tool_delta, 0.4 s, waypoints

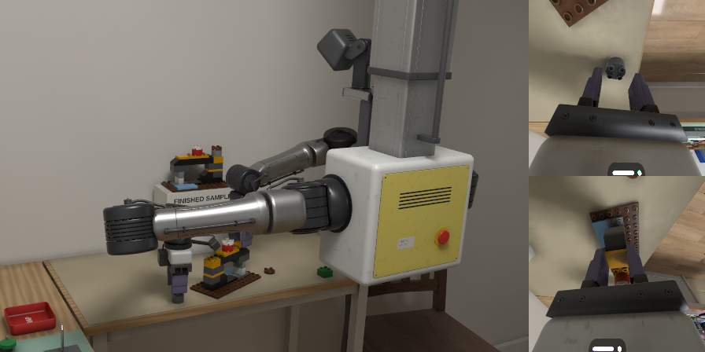R -34 624 1748, 0 100 -1, 81 0 -59, 31. L -186 686 1571, 0 100 0, 31 0 -95, 43. Base. Camera 734, 1 24 97, 100 -5 0

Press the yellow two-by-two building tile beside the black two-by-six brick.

R497500503500500500469 B500500500
